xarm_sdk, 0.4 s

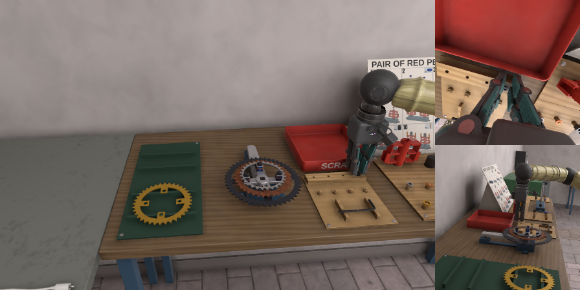R 678 -314 43, 0 0 -100, -18 -98 0, 15. Camera 119 229 558, 81 -20 -55, -25 -97 -2
arm.set_servo_cartesian([678.4, -313.5, 43.5, 179.8, 0.1, -10.3])
arm.set_gripper_position(112)

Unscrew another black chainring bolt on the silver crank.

arm.set_servo_cartesian([678.9, -311.5, 101.6, 179.9, -0.1, -12.8])
